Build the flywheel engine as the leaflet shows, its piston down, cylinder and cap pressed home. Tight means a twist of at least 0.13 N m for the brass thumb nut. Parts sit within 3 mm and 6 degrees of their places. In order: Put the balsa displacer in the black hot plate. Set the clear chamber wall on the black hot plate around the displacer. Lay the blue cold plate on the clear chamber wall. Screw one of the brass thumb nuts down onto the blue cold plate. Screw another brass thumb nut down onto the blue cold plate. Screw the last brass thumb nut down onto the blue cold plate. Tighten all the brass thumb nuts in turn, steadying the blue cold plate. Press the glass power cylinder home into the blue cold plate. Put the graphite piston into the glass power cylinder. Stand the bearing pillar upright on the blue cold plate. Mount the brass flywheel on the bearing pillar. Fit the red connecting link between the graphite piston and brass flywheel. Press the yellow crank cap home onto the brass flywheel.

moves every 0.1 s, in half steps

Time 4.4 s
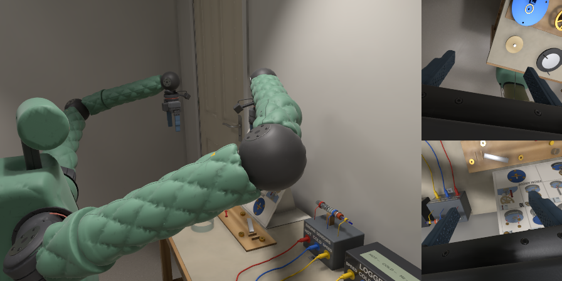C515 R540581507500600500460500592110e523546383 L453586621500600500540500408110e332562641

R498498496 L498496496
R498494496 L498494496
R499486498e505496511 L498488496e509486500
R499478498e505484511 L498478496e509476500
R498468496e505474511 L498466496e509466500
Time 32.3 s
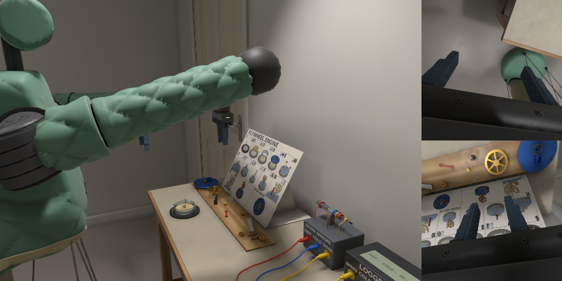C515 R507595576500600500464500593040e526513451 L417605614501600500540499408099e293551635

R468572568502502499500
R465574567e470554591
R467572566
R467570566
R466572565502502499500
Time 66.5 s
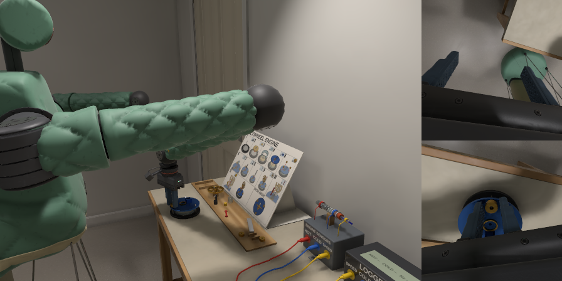C515 R456645541500600500423500563026e529535453 L418605614500600500540500408099e293552635

R499498498500392500500
R498498496500392500500e494490511
R499496498500392500500
R499496498500404500500
R498498496500444500500
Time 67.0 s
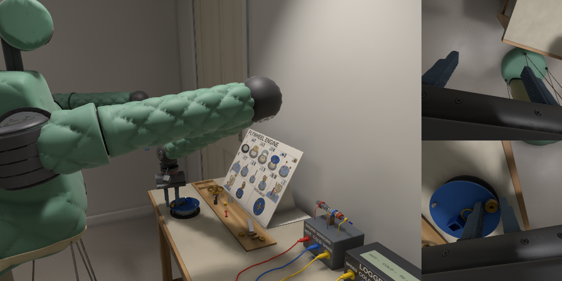C515 R456645541500600500404500471026e528531455 L418605614500600500540500408099e293551635

hold
hold
hold
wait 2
R501496497
hold
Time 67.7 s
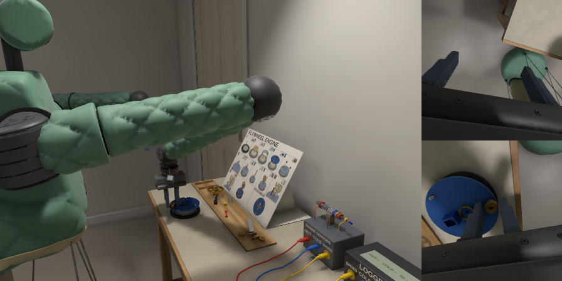C515 R456645541500600500407500464026e528531455 L418605614500600500540500408099e293551635

hold
R498498496
hold
R498498496502506499474
R499498498502524499500e498502505
R499498498500546500500
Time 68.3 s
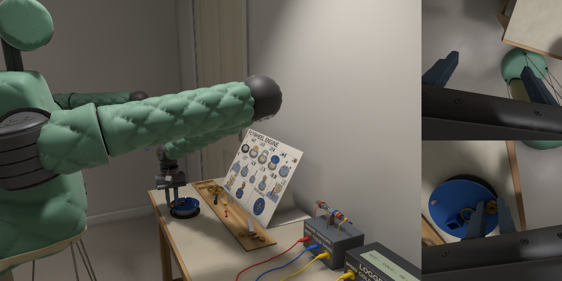C515 R456645540500600501403500476018e528530455 L418605614500600500540500409099e293552636

R499496498500576500500
R499496498500598500500
R499496498500608500500
R499496498500608500500e504518498
R499496498502608499500
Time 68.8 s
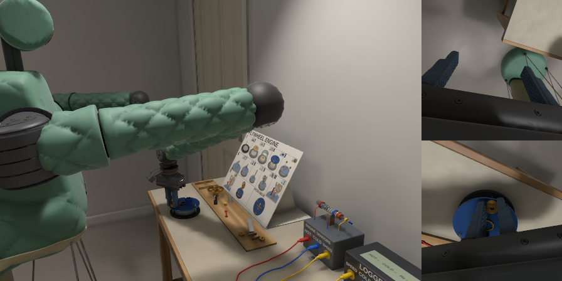C515 R456645540500600500423500564018e529534453 L418605614500600500540500409099e293551636

R499496498502606499500
R499496498500606500500
R499496498501608502500e504526494
R499496498500610500500
R499496498500610500500
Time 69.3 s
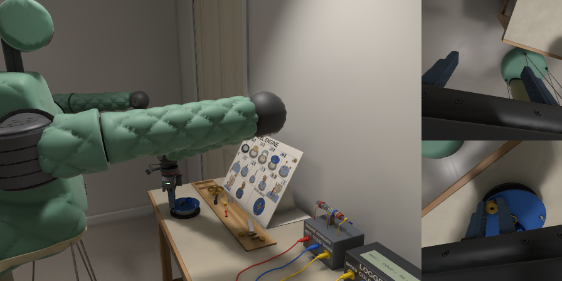C515 R456645541500600500513500599017e530540451 L418605614500600500540500409099e293552635

R498496496502608499500
R498496496502608499500e504526494
R498496496500606500500
R498496496500608500500
R498496496500614500500e502528495
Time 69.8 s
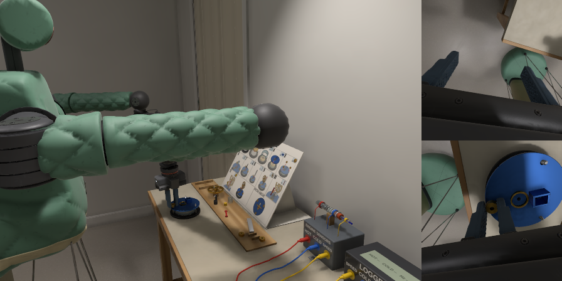C515 R456645540501600500591500541017e531547449 L418605614500600500540500408099e293551635

R498496496500614500500
R496496497500612500500
R496496497500612500500
R496496497500614500500e498536496
R496496497500614500500
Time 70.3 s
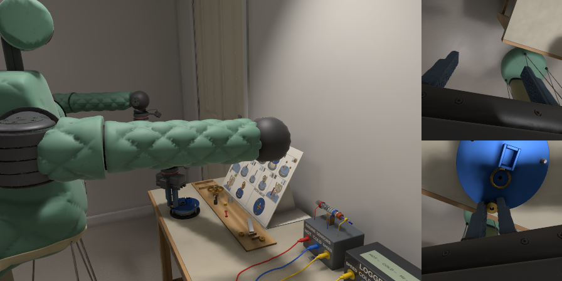C515 R456645540500600499579499439017e532555446 L418605614500600500540500408099e293551635

R497496499502610499500
R497496499502612499500e497538495
R498496496501612502500
R499496498501614502500e498540490
R499496498500612500500
